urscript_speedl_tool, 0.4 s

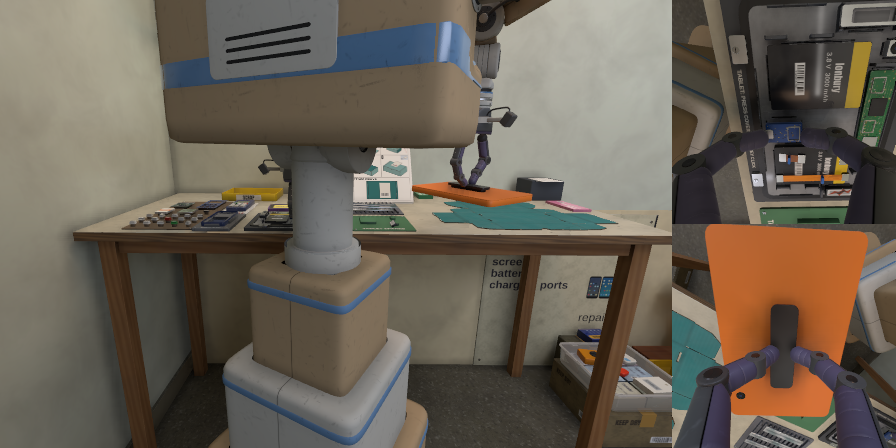R 288 90 741, 0 100 0, -87 0 -50, 10, tips 0 -13 144, 0 14 145. L -106 204 860, 0 100 -1, -1 1 100, 28, tips 0 23 130, 0 -22 131. Base. Camera 1029, 0 25 97, 100 -1 0

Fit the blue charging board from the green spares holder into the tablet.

speedl(in_tool([0.000, 0.000, 0.000, 0.00, 0.00, 0.00]), a=5) # right
rq_move(255) # right
set_thumb([0.000, 0.000, 0.000]) # right
set_index([0.000, 0.000, 0.000]) # right
speedl(in_tool([0.000, 0.000, 0.009, -0.01, 0.01, 0.00]), a=5) # left
rq_move(229) # left
set_thumb([0.000, 0.000, 0.000]) # left
set_index([0.000, 0.000, 0.000]) # left
set_base([0.000, 0.000, 0.000])
